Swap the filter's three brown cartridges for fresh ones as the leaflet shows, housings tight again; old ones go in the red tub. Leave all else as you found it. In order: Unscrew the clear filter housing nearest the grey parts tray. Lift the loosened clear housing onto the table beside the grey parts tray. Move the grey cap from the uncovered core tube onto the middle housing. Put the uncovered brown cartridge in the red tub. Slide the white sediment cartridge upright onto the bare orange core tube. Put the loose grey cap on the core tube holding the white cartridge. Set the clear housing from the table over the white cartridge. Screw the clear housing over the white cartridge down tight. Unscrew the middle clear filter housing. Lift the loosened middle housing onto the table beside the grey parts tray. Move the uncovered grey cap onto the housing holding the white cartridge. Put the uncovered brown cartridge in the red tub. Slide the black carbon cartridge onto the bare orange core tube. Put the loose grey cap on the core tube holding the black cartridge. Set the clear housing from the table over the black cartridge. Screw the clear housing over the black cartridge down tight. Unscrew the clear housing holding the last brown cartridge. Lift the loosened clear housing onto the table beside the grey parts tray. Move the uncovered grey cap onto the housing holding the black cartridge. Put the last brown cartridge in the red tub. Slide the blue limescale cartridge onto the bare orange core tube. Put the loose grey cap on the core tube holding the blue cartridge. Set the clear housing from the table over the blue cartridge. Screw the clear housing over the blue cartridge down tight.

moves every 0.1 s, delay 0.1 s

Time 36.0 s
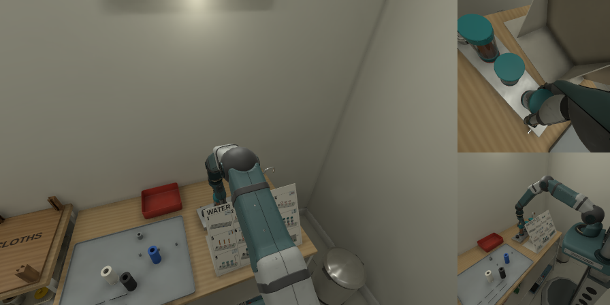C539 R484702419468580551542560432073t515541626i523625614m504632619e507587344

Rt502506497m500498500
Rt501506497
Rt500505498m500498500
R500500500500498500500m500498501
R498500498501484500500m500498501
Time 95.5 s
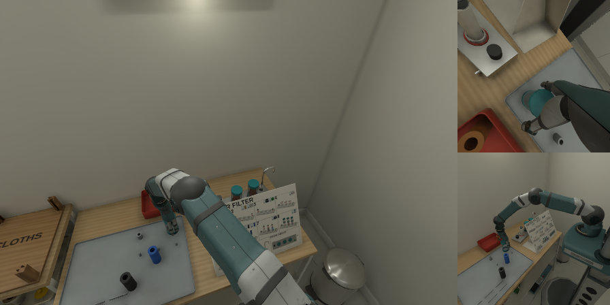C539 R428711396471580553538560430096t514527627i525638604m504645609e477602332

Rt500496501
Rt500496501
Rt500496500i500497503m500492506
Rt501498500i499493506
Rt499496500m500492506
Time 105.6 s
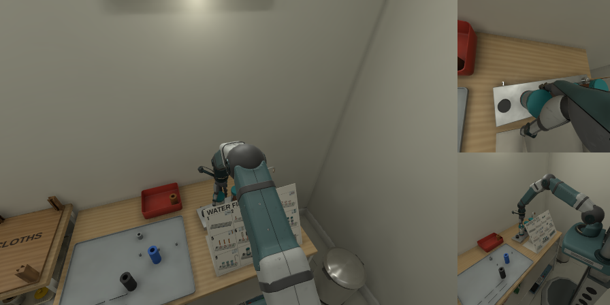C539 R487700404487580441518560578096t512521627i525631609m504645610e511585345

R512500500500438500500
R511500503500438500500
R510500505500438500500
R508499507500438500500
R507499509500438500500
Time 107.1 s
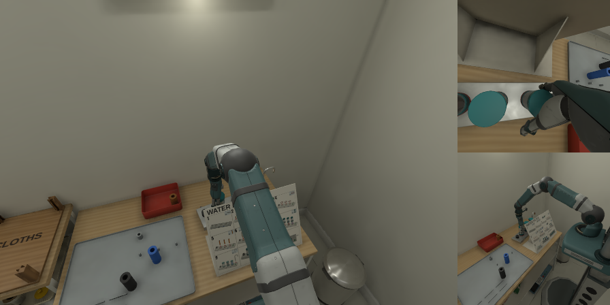C539 R489701420508580560490560421096t512522628i525631609m504645610e507589345

R495503501500475500500
Rt500499500
R500500500
hold
Rt506497500i499499501m500494505
Rt504497500i498493505m500492506
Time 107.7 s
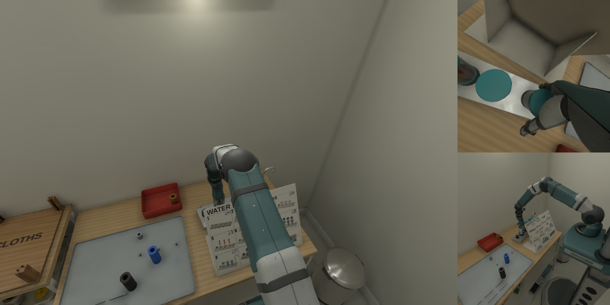C539 R488702420494580560508560420096t513521628i525631610m504644611e507589345

Rt499497500i498493505m500492506
Rt496506500i499494504m500494504
Rt499518498i500499501m500495503
Rt501518498i499497502m500496502
Rt503516497m500497501
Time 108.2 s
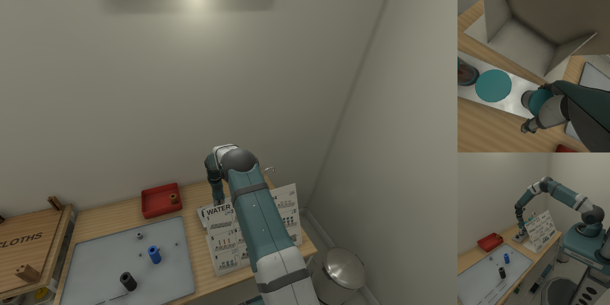C539 R488702420494580560508560420081t514533627i523626614m504633618e507589345

Rt502511497i499496503m500497501
Rt501506498m500497501
Rt501506498i499495503m500497501
Rt503511496i499493504
Rt504516494
hold
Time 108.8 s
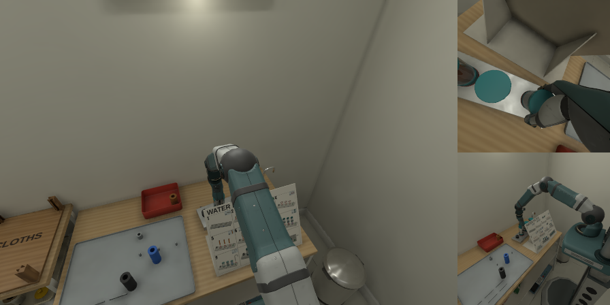C539 R488702420494580559508560420069t516542624i523625615m504628620e507589345

R500500501501503500500
R503500501501517500500t500512495i499495503
R507500501501534500500
R510500499500549500500
R511500497500557500500
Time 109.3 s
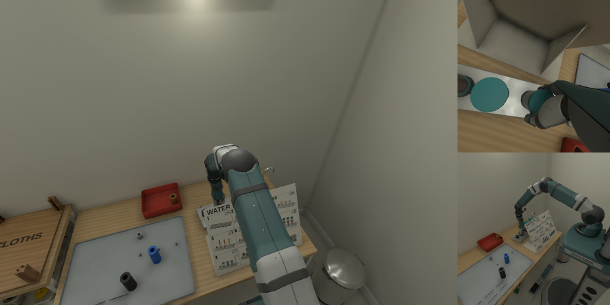C539 R490702420513580558483560422069t515543624i523625614m504629620e507590346

R510500494501561500500
R509500492501562500500
R507500490501563500500
R505500489500563500500
R502500489500563500500
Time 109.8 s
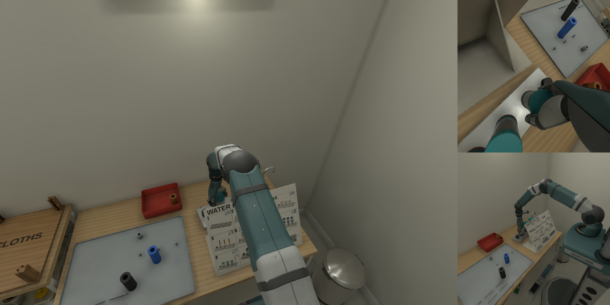C539 R496702414558580516423560478069t515543624i523625614m504629620e508591347

R500500489500563500500
R498500489500562500500
R495501489500562500500
R494501491500563500500
R492500493500563500500
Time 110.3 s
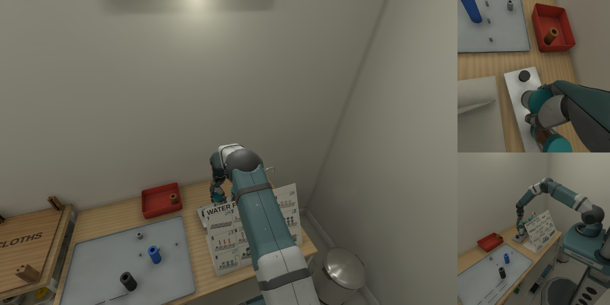C539 R494702406541580457445560558069t515543624i524626614m504629619e510589346

R491500495499562500500
R489500497499563500500
R489500500500563500500
R489500502500563500500
R491500505500562500500
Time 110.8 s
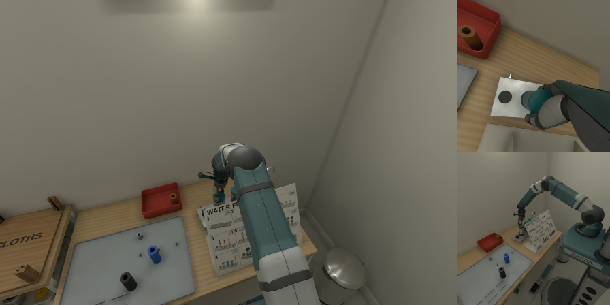C539 R485702404480580444526560576069t516543624i524625614m504629620e511586345

R492500507499562500500
R494500509499562500500
R495500510500563500500
R498501511500562500500
R500501511500562500500
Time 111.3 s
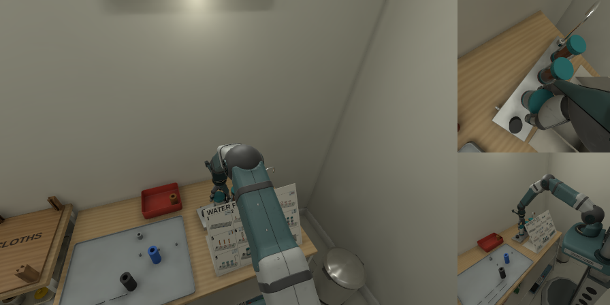C539 R480702411440580492579560511069t516543624i524625614m504629620e509585344

R503500511500563500500
R505501510500561500500
R506501508500553500500
R506500506500542500500
R503500503501525500500
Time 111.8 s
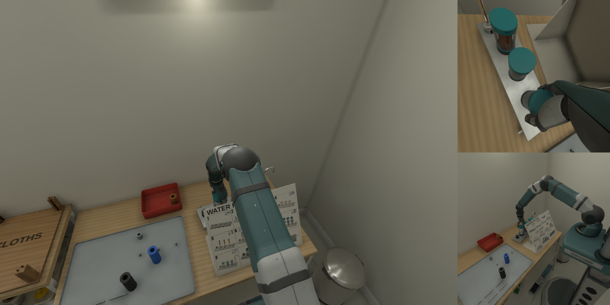C539 R483703418461580546551560439069t516543624i524625614m504629620e507587345

hold
hold
hold
Rt495488503i501503498m500508495
Rt492484503i502503498
Rt491484502i503503498m500508495
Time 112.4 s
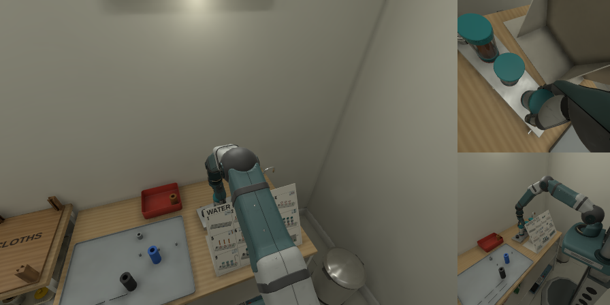C539 R484703419469580551542560432077t513538625i524626613m504633617e507588344

R500500501t497494500i503503497m500506496
R500500501500500500500t503504500i502503498
Ri500503498
Rt503504500i497503497m500502499
Rt501498500i497503497
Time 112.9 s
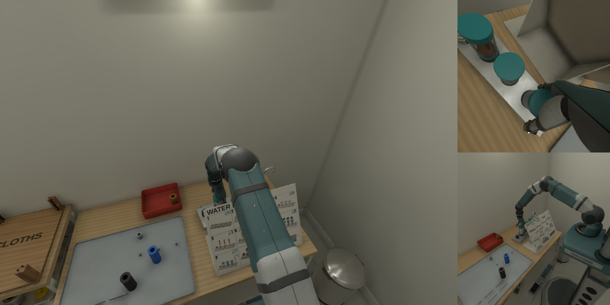C539 R484703419469580551542560432089t511532627i527630611m504641612e507588345

Rt500494500i499504496m500502499
Rt501494501i501506495m500502499
Rt501495501i501506495m500502499
Ri501504496m500502499
R500499499500497500500t500497500i501503497
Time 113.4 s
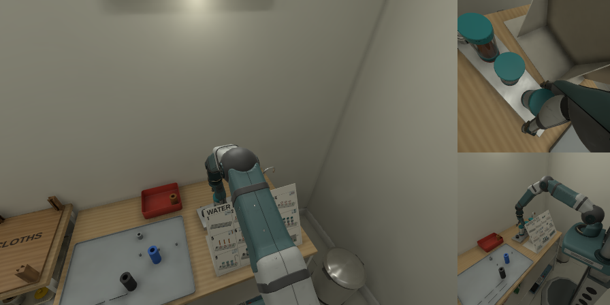C539 R484703419469580551542560432096t512525627i526638603m504644610e507588345

R498496497500484500500t499496500i501503497
R497493495500467500500i500503497
R496493492500452500500t500497500i500503497
R495496490500443500500i500502497
R496498489500439500500i500502497
